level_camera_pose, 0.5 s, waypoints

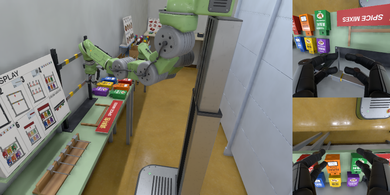R -44 578 1383, -17 99 2, -13 0 -99, 79, tips 18 -48 147, 18 47 147, -18 47 147, -18 -47 147. L -315 503 1153, 1 94 34, -13 34 -93, 15, tips 18 15 131, 18 -15 131, -18 -16 131, -18 15 131. Base. Camera 698, 3 47 88, 100 -6 0
R489644596483599502487500401079t500500500i500500500m500500500r500500500 L421626538501594534487534407015t500500500i500500500m500500500r500500500 B500500500

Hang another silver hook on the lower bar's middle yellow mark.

R489644595483599502487500401079i500501499m500501499 L436627512502594534486534407015
